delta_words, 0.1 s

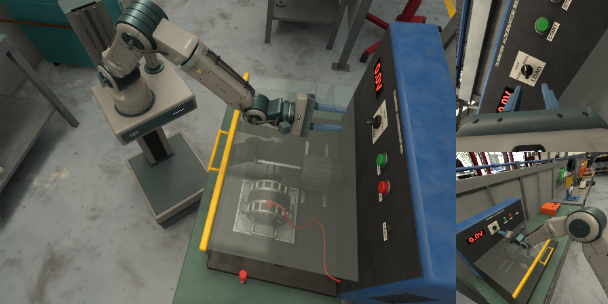R 273 597 450, 98 0 -19, -9 87 -49, 40. Camera 1795, -4 86 51, 100 4 0

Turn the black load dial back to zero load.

R right 2 up 1 near 1 tipaway 0
